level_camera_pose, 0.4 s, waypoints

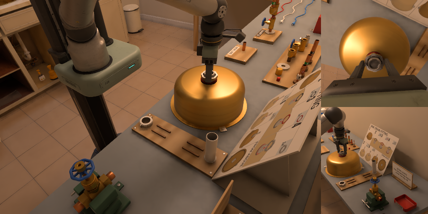R 133 445 659, 0 100 0, -26 0 -97, 59. Camera 584, -7 67 74, 100 10 0
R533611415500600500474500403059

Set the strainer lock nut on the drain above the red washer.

R534612415500600500464500407051
